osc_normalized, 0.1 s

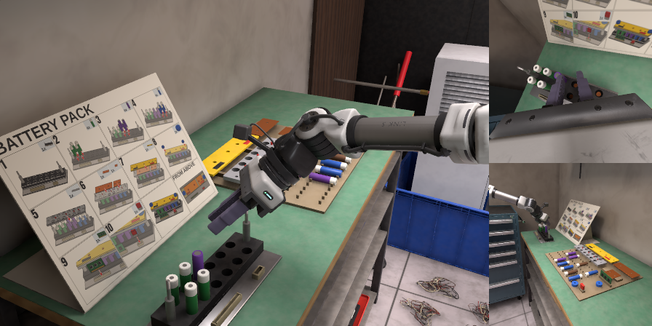R 788 319 112, 65 37 -66, 41 -91 -10, 24. Base. Camera 503 918 557, 33 -83 -45, -93 -37 0

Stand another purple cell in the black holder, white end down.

[0.035, -0.139, -0.018, 0.009, 0.170, -0.048, 0.44, 0.000, 0.000, 0.000]
